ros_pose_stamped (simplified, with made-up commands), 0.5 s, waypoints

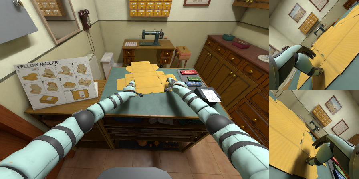R 729 -282 27, 46 -2 -89, 89 -4 46, 44, tips 11 13 104, 18 69 105, 4 70 105. L 687 13 27, 45 -2 -89, -89 3 -45, 44, tips 13 -13 104, 18 -70 105, 4 -70 105. Base. Head 0 40. Camera 114 -1 566, 72 0 -70, 0 -100 0
right_pose: {position: {x: 0.7287, y: -0.2821, z: 0.0268}, orientation: {x: 0.702, y: 0.672, z: 0.163, w: 0.168}}
right_gripper: {position: 0.0440}
right_thumb: {thumb_x: 0.0113, thumb_y: 0.0129, thumb_z: 0.1040}
right_index: {index_x: 0.0176, index_y: 0.0693, index_z: 0.1055}
right_middle: {middle_x: 0.0036, middle_y: 0.0698, middle_z: 0.1052}
left_pose: {position: {x: 0.6872, y: 0.0127, z: 0.0267}, orientation: {x: -0.676, y: 0.701, z: -0.167, w: 0.157}}
left_gripper: {position: 0.0440}
left_thumb: {thumb_x: 0.0130, thumb_y: -0.0131, thumb_z: 0.1043}
left_index: {index_x: 0.0175, index_y: -0.0697, index_z: 0.1054}
left_middle: {middle_x: 0.0037, middle_y: -0.0698, middle_z: 0.1050}
base: {forward: 0.0000, left: 0.0000, turn_left: 0.000}
head: {pan: -0.002, tilt: 0.698}

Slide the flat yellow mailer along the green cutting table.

right_pose: {position: {x: 0.6806, y: -0.2542, z: 0.0207}, orientation: {x: 0.706, y: 0.677, z: 0.144, w: 0.149}}
right_gripper: {position: 0.0568}
right_thumb: {thumb_x: 0.0145, thumb_y: -0.0004, thumb_z: 0.1043}
right_index: {index_x: 0.0176, index_y: 0.0695, index_z: 0.1055}
right_middle: {middle_x: 0.0036, middle_y: 0.0703, middle_z: 0.1049}
left_pose: {position: {x: 0.6536, y: 0.0433, z: 0.0206}, orientation: {x: -0.679, y: 0.705, z: -0.148, w: 0.141}}
left_gripper: {position: 0.0568}
left_thumb: {thumb_x: 0.0121, thumb_y: 0.0005, thumb_z: 0.1039}
left_index: {index_x: 0.0176, index_y: -0.0695, index_z: 0.1054}
left_middle: {middle_x: 0.0037, middle_y: -0.0697, middle_z: 0.1055}
head: {pan: 0.000, tilt: 0.697}
